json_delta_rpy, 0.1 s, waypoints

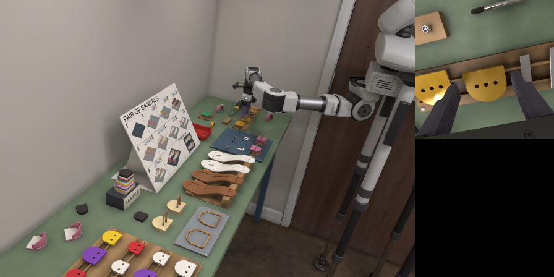R 748 -159 44, 0 1 -100, 0 -100 -1, 64. Base. Camera 373 1486 761, 29 -83 -47, -92 -38 11

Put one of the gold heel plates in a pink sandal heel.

{"arm": {"position": {"x": 0.1, "y": 0.0, "z": -13.3}, "rotation": {"roll": 0.2, "pitch": 0.2, "yaw": -0.6}}, "base": {"forward": 0.7, "left": 0.0, "turn_left": 0.0}}
